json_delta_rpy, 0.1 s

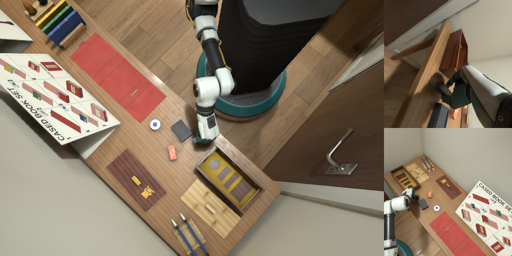R 433 -352 40, 19 -43 -88, 92 40 0, 7, tips 15 30 124, 16 60 126, 6 44 68, -10 40 60, -21 40 54. Base. Camera 560 -407 1084, -16 2 -99, 16 99 0

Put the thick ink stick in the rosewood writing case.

{"arm": {"position": {"x": 8.0, "y": 3.4, "z": 19.5}, "rotation": {"roll": 0.0, "pitch": -0.1, "yaw": 0.8}, "grip": 0.00}}
